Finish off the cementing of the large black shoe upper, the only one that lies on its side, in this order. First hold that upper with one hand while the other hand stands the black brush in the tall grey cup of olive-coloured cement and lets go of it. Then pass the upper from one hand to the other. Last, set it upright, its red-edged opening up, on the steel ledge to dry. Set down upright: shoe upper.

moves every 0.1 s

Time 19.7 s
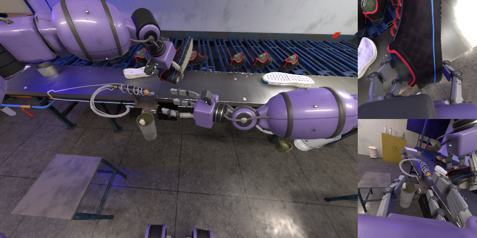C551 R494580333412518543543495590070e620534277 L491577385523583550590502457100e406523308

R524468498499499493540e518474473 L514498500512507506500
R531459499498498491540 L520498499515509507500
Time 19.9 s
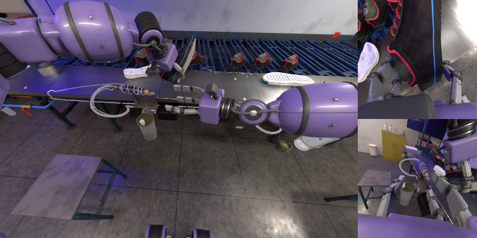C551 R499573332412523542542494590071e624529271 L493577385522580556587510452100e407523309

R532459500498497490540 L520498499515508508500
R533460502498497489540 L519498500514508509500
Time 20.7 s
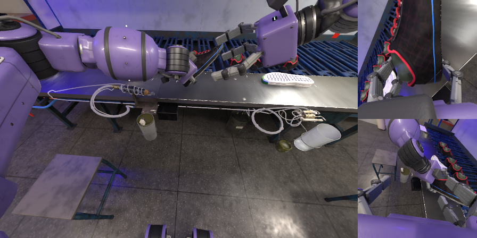C551 R529540337424557531530488595128e631514253 L509577385517558580568552448100e419527315

hold
hold
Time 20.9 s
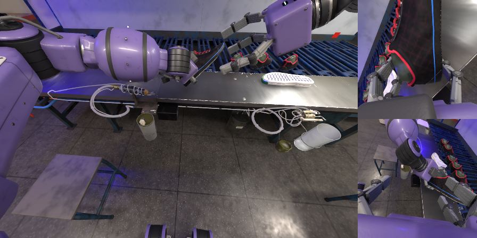C551 R532538338425559530528487595128e630513254 L510577385516557581567553449100e419527315

R500500500500500500500
L500499500499500499500
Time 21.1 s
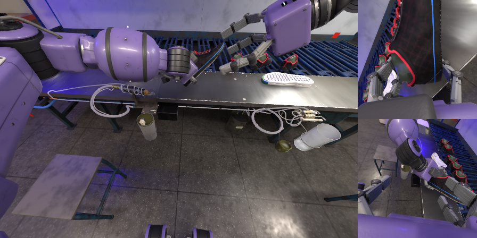C551 R532538338425559530528487595128e630514254 L510577385516557581567553449100e419527315

hold
hold
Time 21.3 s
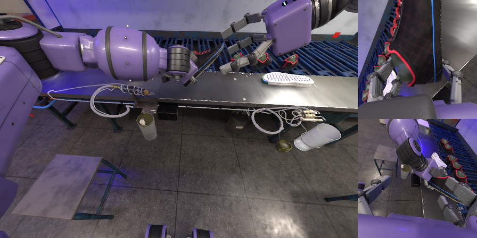C551 R532538338425559530528487595128e630513254 L510577385517558580567553448100e419526315

hold
hold
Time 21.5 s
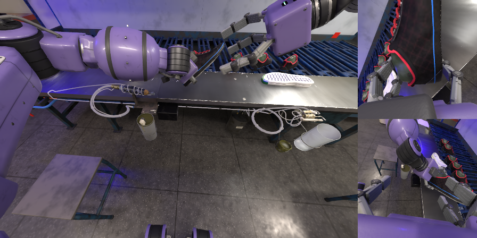C551 R532538338425559530528487595128e630513254 L510577385517558580567553448100e419526315

R507498507499499496500 L506499499505502502500
R516495514497497491500 L511499499509503506500
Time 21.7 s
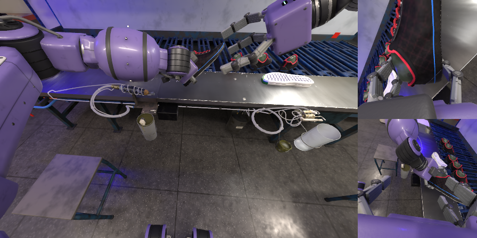C550 R533538339427561529527487595128e630514256 L510577386517556581566555449100e420527315

R522493520496496488500 L516499499511504509500
R525494524496495486500 L518498500512504510500
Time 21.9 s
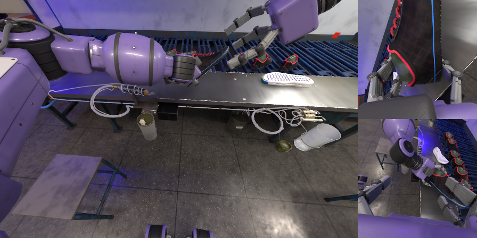C551 R538536343431568525523488597128e627513261 L514577385515550585560564452100e423528317

R524499527496495485500 L519498499513504511500
R522506531496495485500 L519498499513503511500
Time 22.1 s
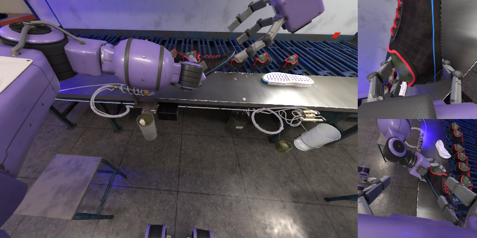C550 R544535349438576520518489598128e624513268 L518577385514543589552574457100e429529318

R520513535496494485500e473496538 L519498499513502512500e532490507
R517519538496494485500 L519499499512502512500e542467505
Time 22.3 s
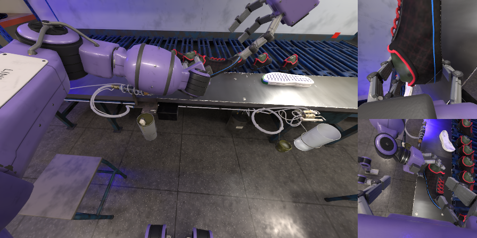C551 R548538357446583514512491599128e618513276 L522577385511535593544582464100e436527320

R514523539496495485500 L519498500512502512500e549461502
R512526538496495486500 L518497500512501513500e549469499
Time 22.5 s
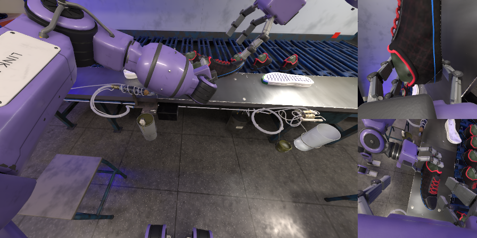C550 R551543365455589509506493600128e610512285 L527576385510526596534590472100e447519320

R510528537496495487500 L517498499511500513500e549482497
R508527536497495487500 L518497500511499512500e544492496
